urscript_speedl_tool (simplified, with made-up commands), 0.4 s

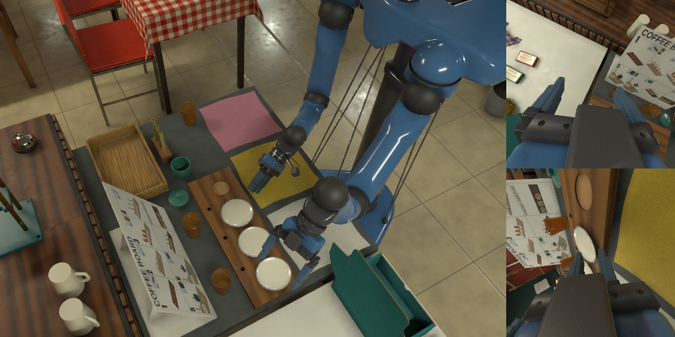R 41 1260 846, -59 59 -56, 43 81 40, 29. L 90 986 435, -46 76 -46, -70 0 71, 94. Base. Camera 2130, 2 81 59, 100 -3 0

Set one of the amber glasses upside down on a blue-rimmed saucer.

right: speedl(in_tool([0.071, -0.034, -0.091, 0.18, -0.30, -0.10]), a=5)
right: rq_move(147)
left: speedl(in_tool([-0.055, 0.090, 0.086, -0.07, -0.20, 0.13]), a=5)
left: rq_move(0)
set_base([0.000, 0.000, 0.000])
